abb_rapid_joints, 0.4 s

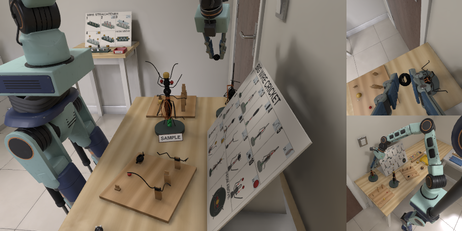R joints 37 45 51 99 -1 39 105, 574 145 254, 13 54 -83, 97 -23 0, 25. Torso joints 426. Base. Camera 532 -727 489, -12 86 -49, 99 12 -5
MoveAbsJ [36.9,45.2,51.0,99.3,-1.3,38.7,105.4], vmax, fine, tool0;
g_MoveTo 24.8;
Set_torso [426.4];
Set_base [0.0,0.0,0.0];

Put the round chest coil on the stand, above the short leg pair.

MoveAbsJ [36.4,47.1,51.2,96.7,-3.3,40.2,106.2], vmax, fine, tool0;
g_MoveTo 1.1;
